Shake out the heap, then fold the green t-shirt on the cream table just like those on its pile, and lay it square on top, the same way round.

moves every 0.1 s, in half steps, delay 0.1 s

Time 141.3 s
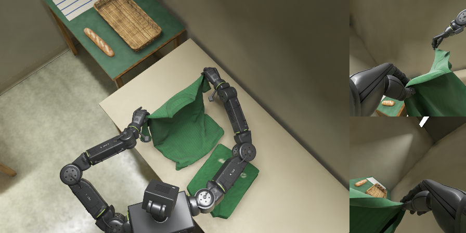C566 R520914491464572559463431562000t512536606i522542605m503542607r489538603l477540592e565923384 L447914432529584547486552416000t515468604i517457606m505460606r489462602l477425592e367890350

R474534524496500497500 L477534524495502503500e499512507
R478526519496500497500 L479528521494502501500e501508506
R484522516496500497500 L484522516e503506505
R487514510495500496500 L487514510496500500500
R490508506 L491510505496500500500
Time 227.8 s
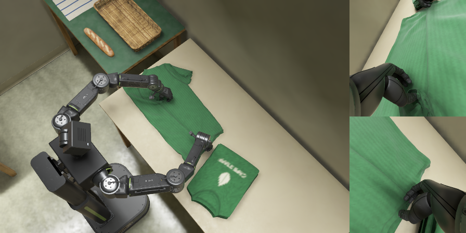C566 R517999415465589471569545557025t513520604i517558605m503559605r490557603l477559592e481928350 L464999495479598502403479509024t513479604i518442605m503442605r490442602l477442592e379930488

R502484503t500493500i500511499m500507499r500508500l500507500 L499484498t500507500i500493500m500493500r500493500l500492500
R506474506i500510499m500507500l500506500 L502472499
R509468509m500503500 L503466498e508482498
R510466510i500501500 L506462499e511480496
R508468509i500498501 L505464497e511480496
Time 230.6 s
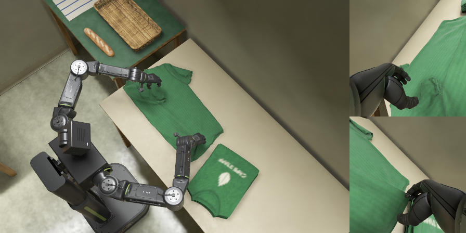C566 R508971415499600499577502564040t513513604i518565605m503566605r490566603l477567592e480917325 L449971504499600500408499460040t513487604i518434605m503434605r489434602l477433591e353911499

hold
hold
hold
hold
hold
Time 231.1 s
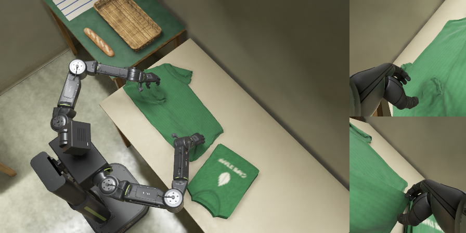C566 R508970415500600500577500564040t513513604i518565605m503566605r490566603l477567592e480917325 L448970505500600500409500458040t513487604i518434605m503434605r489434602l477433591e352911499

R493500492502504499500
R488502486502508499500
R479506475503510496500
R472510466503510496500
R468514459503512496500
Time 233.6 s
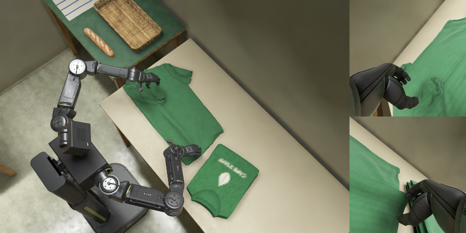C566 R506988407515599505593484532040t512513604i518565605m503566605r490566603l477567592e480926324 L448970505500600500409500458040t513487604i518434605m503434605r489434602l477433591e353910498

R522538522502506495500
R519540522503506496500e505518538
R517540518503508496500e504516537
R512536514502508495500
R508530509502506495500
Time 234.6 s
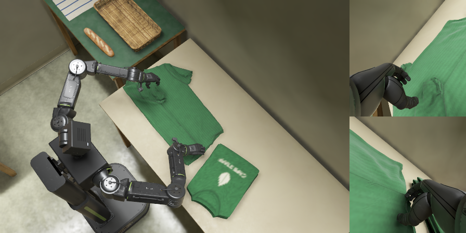C566 R511999413520598505594479525040t513513604i518565605m503566605r490566603l477567592e481933334 L448970505500600500409500458040t513487604i518434605m503434605r489434602l477433591e353910498

R497506499
hold
hold
R500502500t500499501
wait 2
R502502499t500496500i500503500m500502500r500502500l500503500
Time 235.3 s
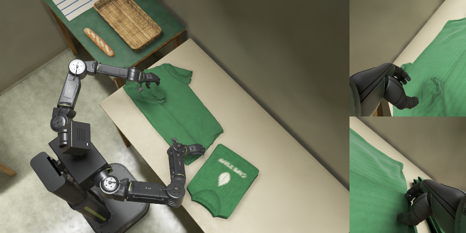C566 R511999413520598505595479525039t512514605i518565605m503566605r490566603l477567592e481933334 L448970505500600500409500458040t513487604i518434605m503434605r489434602l477433591e353910498

R504502500
R504502500t501493500i500505500m500504500r500505500l500504500
R504502500i500502500m500502500r500502500l500502500
R505502502t501491500i500505500m500505500r500505500l501503500
R507502501t501493500i500502500m500502500r500502500l500502500
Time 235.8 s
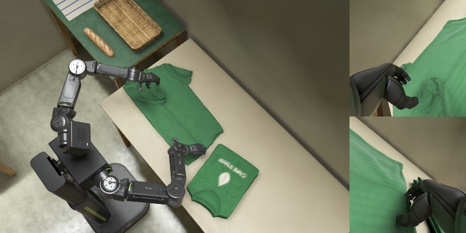C566 R512999413520598505595480525049t512509605i518570605m503570605r490571603l477572592e481933334 L448970505500600500409500458040t513487604i518434605m503434605r489434602l477433591e353910498

R507502501t501489499i500506500m500506500r500506500l500505499
R504502500t501492500i500502500m500503500r500502500l500500501
R504502500t501488499i500506500m500506500r500506500l501503499
R504502500i500503500m500503500r500503499l500502499
R504502500t501488498i500506500m500505500r500506499l500506498
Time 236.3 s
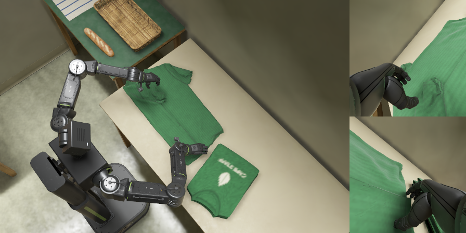C566 R514999413520598505595480525066t513499604i518577606m503577605r489578602l477576591e481933335 L448970505500600500409500458040t513487604i518434605m503434605r489434602l477433591e353910498

R504502500
R504500500t500490498i500505500m500505500r500505500l500505498
R504500500t500494499
R504500500t500494498i500504500m500505500r500504500l500504498
R504500500r500503500
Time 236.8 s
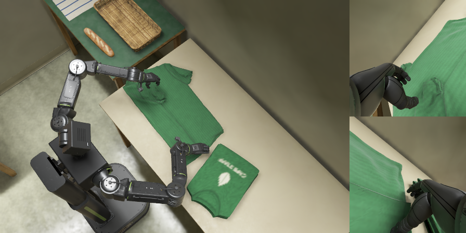C566 R516999414520598505595480525081t513488602i518584606m503583605r489584602l477583588e481933335 L448970505500600500409500458040t513487604i518434605m503434605r489434602l477433591e353910498

Rt500499499
Rt500502501
Rt500505502
Rt500507502
Rt500508502
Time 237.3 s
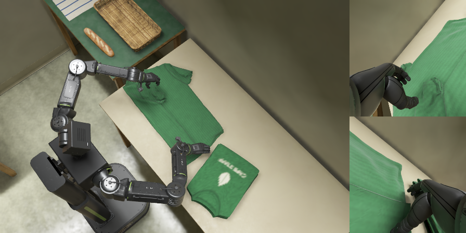C566 R516999414520598505595480525081t513490603i518586605m503585605r489586602l477585587e481933335 L448970505500600500409500458040t513487604i518434605m503434605r489434602l477433591e353910498

Rt500508502
Rt500507502
Rt500506502
Rt500505501
Rt500503500
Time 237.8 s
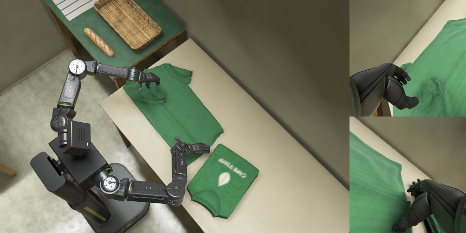C566 R516999414520598505595480525077t513496605i518586605m503585605r489586602l477585587e481933335 L448970505500600500409500458040t513487604i518434605m503434605r489434602l477433591e353910498

Rt500501499
hold
R499498498t500505501i499499500m501497500r500496500l500498501
R497490499500496500500t500510501i499493500m501491500r500491500l500493503
R496480500499492503500t500514501i500490500m500488500r500488500l500491504
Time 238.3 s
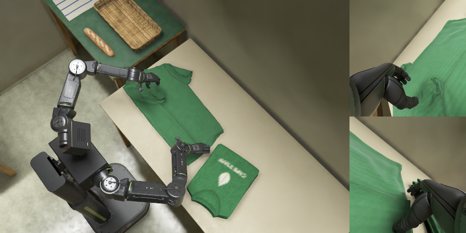C566 R516999414520598505594480526070t513500605i517583606m504582605r489581602l477583589e481933335 L448970505500600500409500458040t513487604i518434605m503434605r489434602l477433591e353910498

R494468501498488505500t500511500i500490499m500488500r500488500l500493503
R492456502498488508500t500502499i500490499m500495500r500495500l500491502e502472487
R490448503498486508500t500502500i500496500m500495500r500495500e502468487
R489446504498486508500t500501500m500499500r500496500l500494500e502466492
R488446507497484506500t500507500i500498500m500498500r500498500l500499500
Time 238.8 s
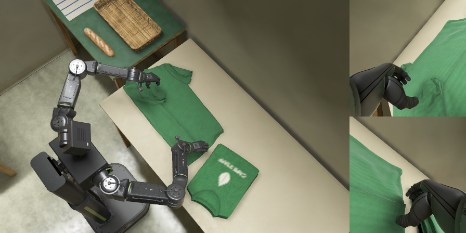C566 R514992414514599505592485535048t513509605i517571605m503570605r489569602l477570592e481927332 L448970505500600500409500458040t513487604i518434605m503434605r489434602l477433591e353910498

R488446507495482507500t500501500m500498500
R489444509495480507500t500505500i500497500l500501500
R488440511495480507500t500498500i500499500
R484440513496480509500
R484442513496480509500
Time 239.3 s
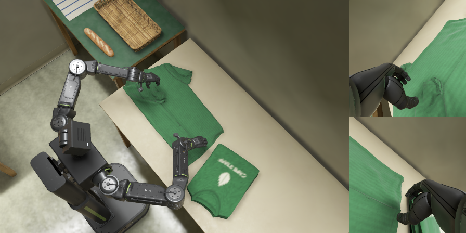C566 R512980417508600503587492549043t513512605i517568605m504568605r489569602l477570592e481920329 L448970505500600500409500458040t513487604i518434605m503434605r489434602l477433591e353910498

R486448512496480509500
R490454510495480507500
R492466507495480507500
R493476504497480506500
R497486502
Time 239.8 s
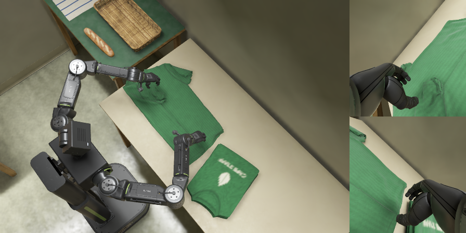C566 R509971419501600500579499562044t513511605i517568605m504568605r489569602l477570592e481917329 L448970505500600500409500458040t513487604i518434605m503434605r489434602l477433591e353910498

R498492501499494503500e500490504
hold
R497498499
hold
B501500500
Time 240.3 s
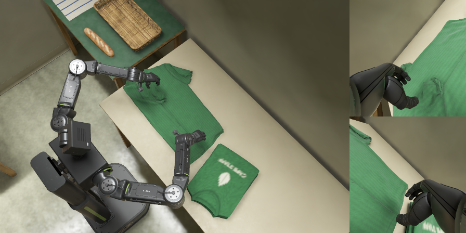C566 R509970419500600500577500564044t513511605i517568605m504568605r489569602l477570592e481915329 L448970505500600500409500458040t513487604i518434605m503434605r489434602l477433591e353910498

B506500500
B515500500
R501502502 B526499500
B535499500
B542499500
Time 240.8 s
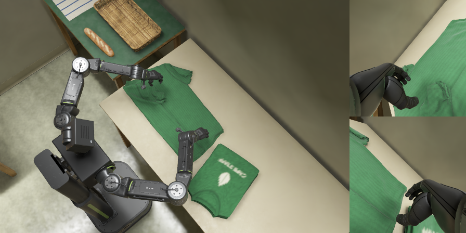C566 R517970426500600500577500564044t513511605i517568605m504568605r489569602l477570592e489915336 L456970511500600500409500458040t513487604i518434605m503434605r489434602l477433591e361910505

B546498499
B549498499
B550499500
B548499500
B544499500
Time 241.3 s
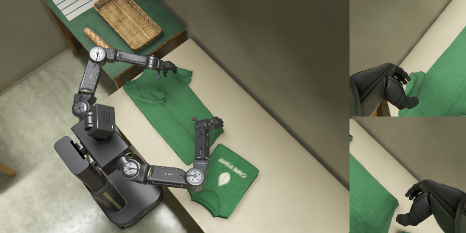C566 R538970442500600500577500564044t513511605i517568605m504568605r489569602l477570592e510915352 L478970527500600500409500458040t513487604i518434605m503434605r489434602l477433591e382910521

B538499500
B531499500
B521499499
B511499499
hold
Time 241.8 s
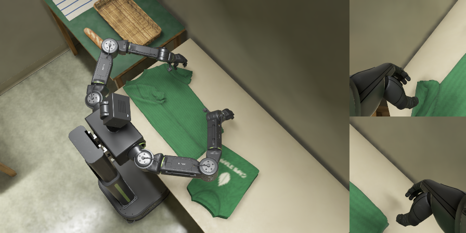C566 R550970450500600500577500564044t513511605i517568605m504568605r489569602l477570592e521915360 L489970536500600499409500459040t513487604i518434605m503434605r489434602l477433591e393910530

hold
hold
hold
hold
hold
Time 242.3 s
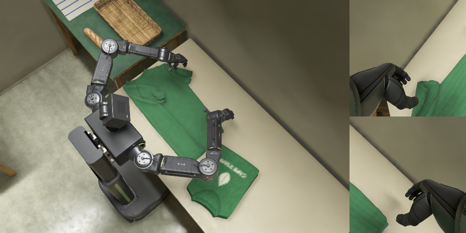C566 R550970450500600500577500564044t513511605i517568605m504568605r489569602l477570592e521915360 L489970536500600499409500458040t513487604i518434605m503434605r489434602l477433591e394910530

hold
hold
hold
hold
R497508499500502500500t500503500i500497500m500497500r500497500l500498500 L503508498500510500500t500497500i500503500m500503500r500504500l500504500
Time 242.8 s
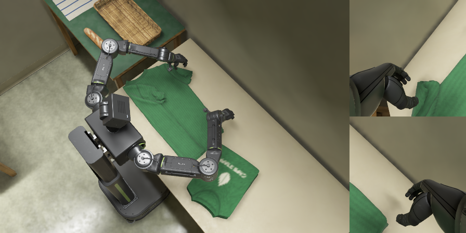C566 R550970450500600500577500564044t513511605i517568605m504568605r489569602l477570592e521915360 L489970536500600500409500458040t513487604i518434605m503434605r489434602l477433591e393910530

R496518497t500505500i500495500m500495500r500495500l500496500 L510518497500522500500t500495500i500505500m500505500r500505500
R495530498500504500500i500495500m500495500r500495500l500496500 L516530496500530500500t500499500i499500500m500501500
R495536498t500501500i500499500m500499500r500496500l500496500 L520536495500532500500t500494500i500502500m500501500
R495540498500504500500t500507499i500496500m500498500 L523540496502532499500t500499500m500502500l500501500
R495544498500504500500t500501500i500499500m500499500 L523544496502532499500t500496500m500502500
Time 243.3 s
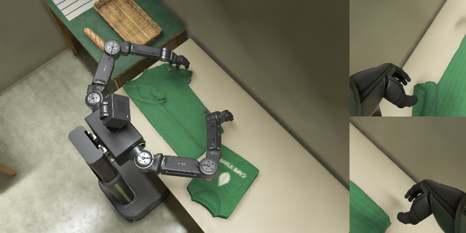C566 R549977450500600500579500562035t513516605i517563605m504564605r489563602l477565592e521918361 L493976535500600500403500478031t513481604i518438605m503438605r490439603l477437591e397915530

R493546499500504500500t500508499i500496500m500497500 L525548495499532498500t501490498i500506499m500504499
R492550498500504500500t500499500i501500500m500499500 L528548496499532498500t500501500i500501500m500501500
R492548498 L528550496499532498500
R494548497500504500500i500501500 L525548495502532499500
R495544498500504500500e502514515 L524544494502532499500m500499500
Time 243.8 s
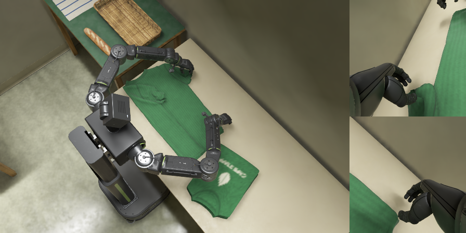C566 R548987450500600500580500560031t513518604i518561605m504561605r489563602l477564592e522923363 L499987535500600499400500503029t513481604i518440605m503440605r490439603l477437591e404925527

R495540498 L522540494502532499500
R495534498501504497500 L519536496502532499500
R495530498500504500500 L515530498502530499500
L510518497500520500500
R497506499500502500500 L503508498500510500500
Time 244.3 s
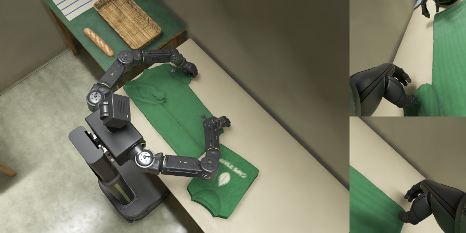C566 R548995450500600500582500557031t513517604i518561605m504562605r489563602l477564592e522926364 L504995534500600500403500525030t513482604i518440605m503439605r490439603l477437591e412933523

R497500499
L497498499
hold
R497500499
R499506498 L497504499
R499512498 L497512499
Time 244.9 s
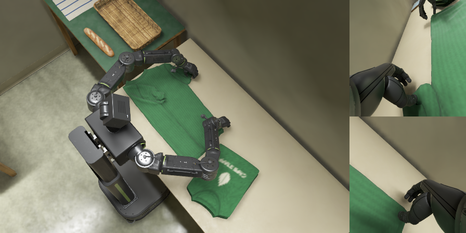C566 R547995450500600500582500557031t513517604i518561605m504562605r489563602l477564592e522926365 L504995534500600500404500526030t513482604i518440605m503439605r490439603l477437591e413934523

R499520498 L496520497
R498524501 L498524497
R498526501 L497528499e513512490
R498526501 L497528499
R497524499 L497524499
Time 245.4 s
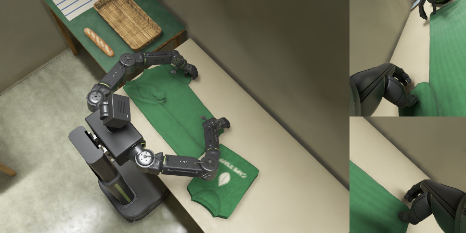C566 R548999450500600500582500557031t513517604i518561605m504562605r489563602l477564592e522929366 L504999534499600500404499526030t513482604i518440605m503439605r490439603l477437591e414937521

R499520498 L498520497
R499512498 L497512499
hold
R497502499
hold
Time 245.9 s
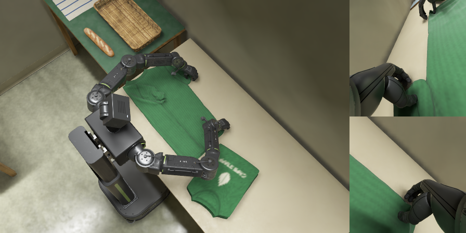C566 R548999450500600500582500557031t513517604i518561605m504562605r489563602l477564592e521930367 L504999534500600500404500526030t513482604i518440605m503439605r490439603l477437591e415938521

hold
Rt500504500i500495500m500495500r500495500l500496500 Lt500496500i500504500m500505500r500506500l500506500
R496500497 L495502498
Ri500495500m500495500r500495500l500496500 Lt500496500i500504500m500505500r500506500l500505500
R496500497t500504500i500495500m500495500r500495500l500495500 L496502500t500496500i500504500m500505500r500506500l500505500
R496500497i500495500m500495500r500495500l500495500 L496502500t500496500i500504500m500505500r500506500l500505500
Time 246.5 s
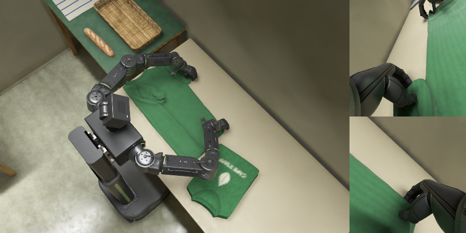C566 R547999450500600500582500557022t513521604i518555605m504555605r489556602l476559592e521930366 L503999534500600500404500526021t513479604i518444605m503445605r489446603l477444592e414938521

R495500496t500504500i500495500m500495500r500495500l500495500 L493502499t500496500i500504500m500505500r500506500l500505500
Rt500504500i500495500m500495500r500495500l500494500 Lt500496500i500504500m500505500r500506499l500505500
R496502497t500504500i500495500m500495500r500495500l500494500 L495502498t500496500i500504500m500505500r500506499l500505500
R496502497t500504500i500495500m500495500r500495500l501494500 L496502500t500496500i500505500m500505500r500506500l501505500
R496500497t500504500i500494500m500495500r500495500l501494500 L496502500t500495500i500505500m500505500r500505500l501505500
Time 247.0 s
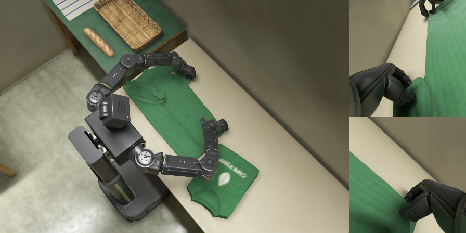C566 R546999449500600500582500557010t513525604i518548606m504548605r489549602l476550592e521930366 L503999534500600500404500526009t512474604i518451605m503453605r489456602l476452592e414938521

R496502497t500505500i500494500m500495500r500495500l500494500 Lt500495500i500505500m500505500r500505500l500505500
Rt500505500i500494499m500494500r500495500l500494500 Lt500495500i500505500m500505500r500505500l500505500
Rt500505500i500493498m500494500r500494500l500494500 Lt500494500i500506500m500506500l500505500
Rt500506500m500494499r500494500 Lt500493500i500506499
Rt500506499i499497499m500497499 Lt500496499m500502499
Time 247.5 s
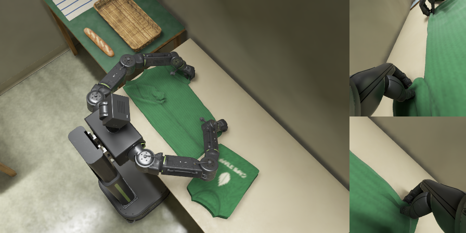C566 R546999449500600500582500557001t513528605i518542606m503542607r489541603l476541592e521930365 L503999534500600500404500526001t512471606i518456606m503459607r489462602l477460592e413938521

Rt501514496i499493497m500495497 Lt501487496i499507497m501505497
Rt502521492i498489495m501492496 Lt502480493i498511496m501508496
Rt502522491i498487494 Lt502475491i498513495m501509496
L497504499
hold
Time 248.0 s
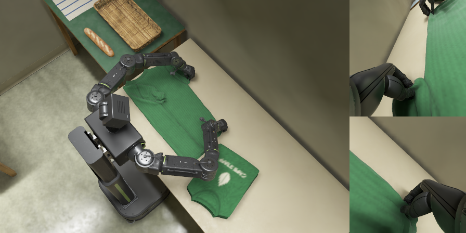C566 R546999449500600500582500557000t513529605i522541605m504542607r489539603l477540592e521930365 L503999534500600500404500526000t512470606i521459605m502459607r489462602l477460592e413938521

Ri495489495
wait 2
R497498499 L497500499
R497494499 L498496501
R497486499 L501488502
R497478499 L502480503
R497470499 L502470503
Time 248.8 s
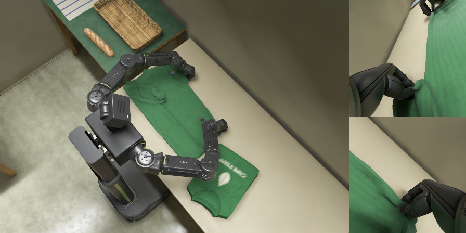C566 R546999449500600500582500557000t513529605i523541605m504542607r489538603l477540592e521929365 L503999535499600500404499526000t512469606i522460605m502459607r489462602l477460592e413937522

R496468497 L502466503
R496468497 L505464504
R496468497e502480499 L504466503
R495468496 L502464503499498498500
R494468494 L500462504499494498500
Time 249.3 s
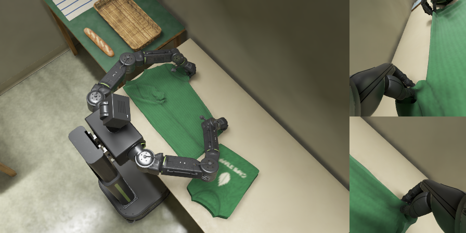C566 R546995448500600500582500557000t513529605i523541605m504542607r489538602l477540592e522926363 L504995536500600500403500526000t512469606i522460605m502459607r489462602l477460592e413934522

R491466491 L500460504500492500500
R490466490 L499458503500490500500
R489468488 L499458503500490500500e500470504
R489472488 L497462504500490500500
R490476490 L497468504500490500500
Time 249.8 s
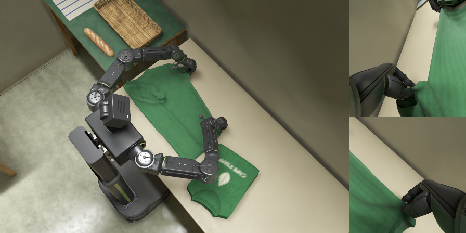C566 R544988446500600500582500557000t513529605i523541605m504542607r489538602l477540592e521922360 L505986537500600500402500519000t512469606i522460605m502459607r489462602l477460592e412928524

R492482493 L497476502500490500500
hold
hold
hold
hold
hold
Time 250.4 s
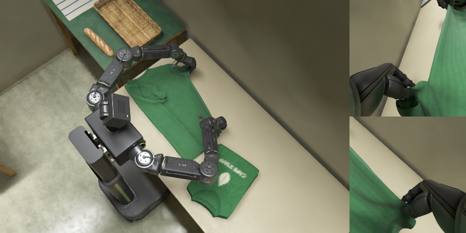C566 R543986446500600500582500557000t513529605i523541605m504542607r489538602l477540592e521922358 L504984537500600500401500515000t512469606i522460605m502459607r489462602l477460592e411926525

hold
R496498497501498497500 L495494498500496500500
R493498495503498496500 L493488495500494500500
R488498491504498495500 L486480492500492500500
R484500488506498494500 L482474487500492500500
R483500486505496493500 L478470485500492500500
R483500486503496494500 L477468483500492500500
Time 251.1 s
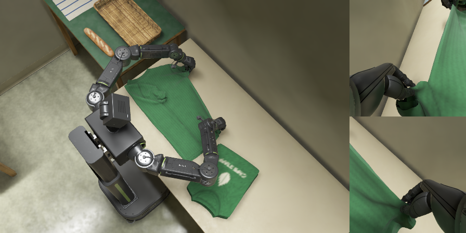C566 R542986444503600503581496558000t513529605i523541605m504542607r489538602l477540592e520923355 L502980536500600500400500510000t512469606i522460605m502459607r489462602l477460592e407922527

R483500486503498494500 L478472485500492500500
R484502488504498495500 L481476486500492500500
R485506490504496495500 L484482488500494500500
R488512491504496495500 L485486490500494500500
R488520491504496495500 L488490491500494500500
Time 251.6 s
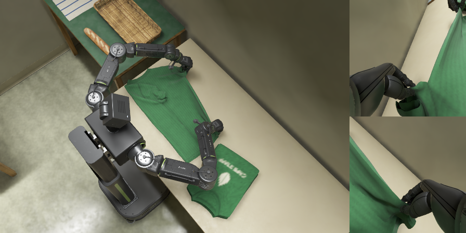C566 R539987442507600506580491560000t513529605i523541605m504542607r489538602l477540592e519924352 L499975533500600500400500504000t512469606i522460605m502459607r489462602l477460592e402918528

R488528491 L491490491
R490534490503496496500 L489492492498496501500
R491536491504496495500 L489492492498496501500
R491534491504496495500 L490492494500496500500
R490532494504498495500 L493494495500496500500
